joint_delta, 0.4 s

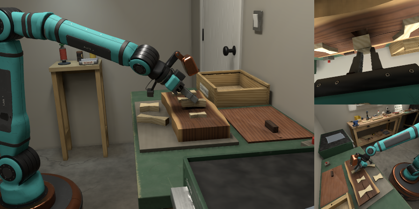R joints 1 2 107 35 29 -46, 816 53 91, 70 27 -66, -35 94 0, 19. Camera 987 -1041 411, -26 92 -29, 97 26 -4

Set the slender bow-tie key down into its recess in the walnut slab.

R501500506508495491481
